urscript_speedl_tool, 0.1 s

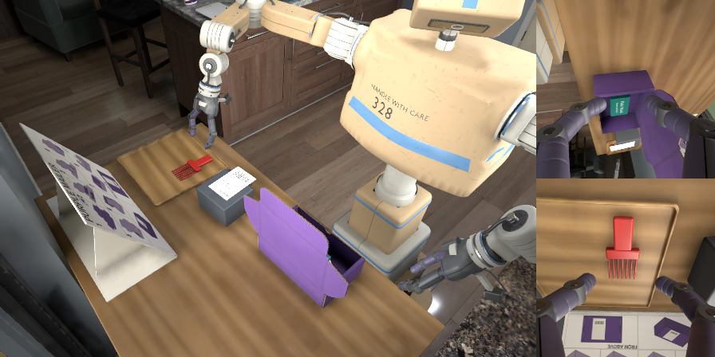R -205 722 892, -26 94 -22, 64 0 -77, 62, tips 0 -39 146, 0 39 147. L 285 655 382, -47 86 20, -65 -19 -73, 40, tips 0 28 146, 0 -28 147. Base. Camera 830, 0 71 71, 100 -1 0

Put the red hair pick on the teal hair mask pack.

speedl(in_tool([0.005, -0.018, 0.133, 0.00, 0.00, 0.00]), a=5) # right
rq_move(108) # right
set_thumb([0.000, 0.000, 0.000]) # right
set_index([0.000, 0.000, 0.000]) # right
speedl(in_tool([0.000, 0.000, 0.000, 0.00, 0.00, 0.00]), a=5) # left
rq_move(174) # left
set_thumb([0.000, 0.000, 0.000]) # left
set_index([0.000, 0.000, 0.000]) # left
set_base([0.000, 0.000, 0.00])
